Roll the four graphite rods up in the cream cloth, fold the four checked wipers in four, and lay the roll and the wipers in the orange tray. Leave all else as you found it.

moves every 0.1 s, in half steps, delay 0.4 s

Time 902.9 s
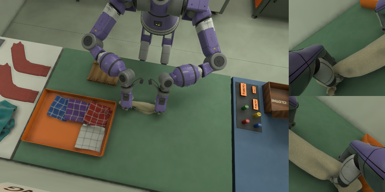C568 R478737327504600501487501401007t515525624i522548625m503547625r488546621e425686404 L519736322497600502513499599001t517464624i521447626m504450627r487452622e595683372

R502502501 L500500500
R502498501t502520495i498490495m502495497 L500496500t500479492i499513494m501509495
R500492500 L500490500t500480493i499513495
R500486500 L500486500t500481493i499512495
R500484500 L498484499t500482494m501508496r501504498
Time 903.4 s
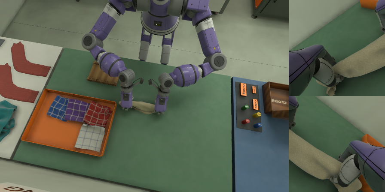C568 R478737327504600501487501401006t515526624i522547625m503547625r488545621e425686404 L519736322497600502513499599001t517465624i521447626m504450627r487452622e595683372

R500480500 L498480499i499511496
R500478500 L497478500
R502474501 L500476500t500482494
R502474501 L500476500
R501476498 L500476500
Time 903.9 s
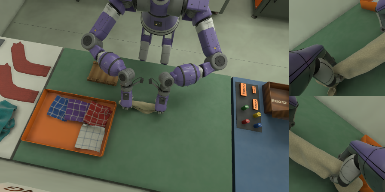C568 R478733327504600501487501401006t515526624i523548625m505547625r488546621e424685404 L519733322497600502513499599002t517465624i520447626m503451627r487452622e595682371

R501478498 L500478500
R502480501 L500480500
R502484501t502518496 L499484502
R500488500 L497488500
R500492500 L498494499
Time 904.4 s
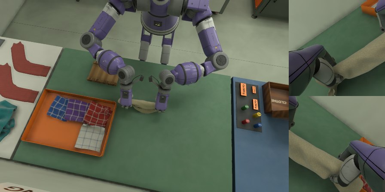C568 R478727327504600501487501401006t515526624i523548625m505547625r488546621e424682403 L519727322497600502513499599002t517465624i520447626m503451627r487452622e596680370

hold
L500498500
hold
hold
hold
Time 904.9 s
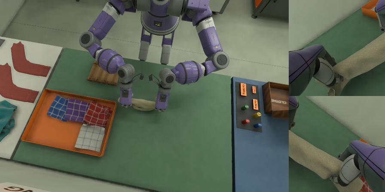C568 R478725327504600501487501401006t515526624i523548625m505547625r488546621e423681403 L518725322497600502513499599002t517465624i520447626m503451627r487452622e595679370

R500494500 L500494500
R501486498 L500486500
R501474498 L500476500
R500468500500502500500 L501470498500502500500e502480494
R500462500 L499462494e503476492
R500454497499504502500 L499456492497502500500
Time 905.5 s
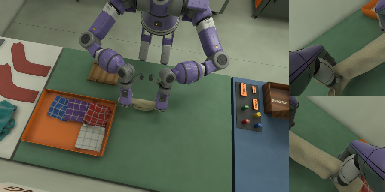C568 R478723327504600501487501401006t515526624i523548625m505547626r488546621e423681403 L518723321497600502513499599002t517465624i520447626m503451627r487452622e596678370

R501452496e498476489 L499456492497502500500
R501454496497502500500e498476489 L499454492497502500500
R497456493496502499500e499478492 L495454489497502500500
R492456490494504501500 L491456484497502500500
R490456486 L489458480494502501500
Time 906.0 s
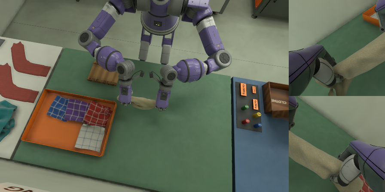C568 R478713326503600500485500401006t515526624i523548625m505547626r488546621e423677401 L518714320496600500515500599002t517465624i520447626m503451627r487453622e596673368

R490460483496502502500 L488460479494504501500
R487466484493502503500 L487464481494502501500
R489472485493502503500 L487472484494502501500
R491478489 L490480486
R494484491497502500500 L494484488497500500500
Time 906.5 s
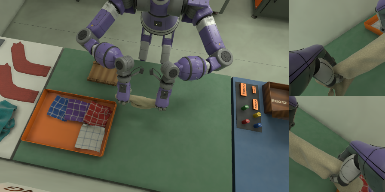C568 R475701322502600496483496402006t515526624i523549625m505547626r488546621e423671399 L516701315495600496518505598002t517465624i520447626m503451627r487453622e594669366

hold
L498496499
hold
hold
hold
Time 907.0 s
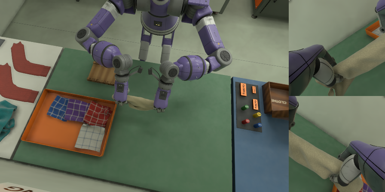C568 R473697320502600492481493402006t515526624i523549625m505547626r488546621e423669398 L514697312495600494518507598002t517465624i520447626m503451627r487453622e592667365

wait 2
B500499500
B500498500
B501496500
B501495500
B501494500
B501494500
B501493500
B502492500
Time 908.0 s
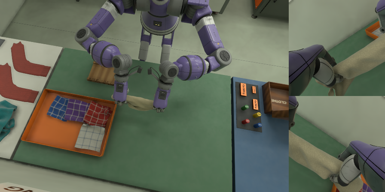C568 R472697320502600492481493402006t515526624i523548625m505547626r488546621e422670398 L513697312495600493518508598002t517465624i520447626m503451627r487453622e590667365

B502491500
B502490500
B502490500
B502490500
B502489500
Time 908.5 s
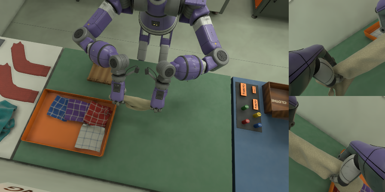C568 R468697320502600492481493402006t515526624i523548625m505547626r488546621e418670398 L509697312495600493518507598002t517465624i520447626m503451627r487453622e586667365

B502489500
B502489500
B502490500
B502489500
B502490500
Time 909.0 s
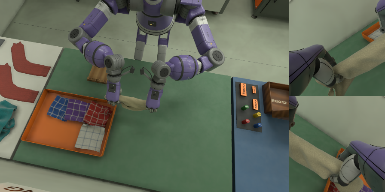C568 R463697320502600492481493402006t515526624i523548625m505547626r488546621e412670398 L504697312495600493518507598002t517465624i520447626m503451627r487453622e581667365

B501490500
B501491500
B501492500
B502493500
B502494500
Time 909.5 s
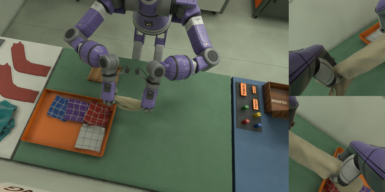C568 R457697320502600492481493402006t515526624i523548625m505547626r488546621e407670398 L498697312495600493518507598002t517465624i520447626m503451627r487453622e575667365

B501495500
B500496500
B500497500
hold
hold
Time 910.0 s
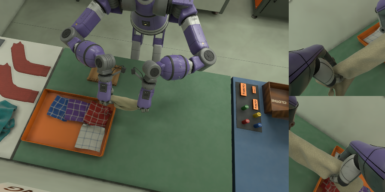C568 R454698320502600492481493402006t515526624i523548625m505547626r488546621e403670398 L494697312495600493518507598002t517465624i520447626m503451627r487453622e572667365

B501499500
B501498500
B501497500
B500495500
B501494500
